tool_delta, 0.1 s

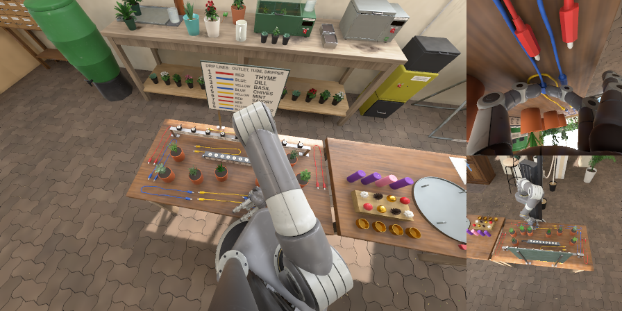R 83 912 219, -51 85 11, -51 -19 -84, 6, tips 0 -17 158, 30 112 167, 0 12 160, -30 105 172. Base. Head 35 61. Camera 927, 0 87 49, 100 0 0

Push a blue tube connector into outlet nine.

R492503486500502499494t500514492i500492505m500479487r500497501
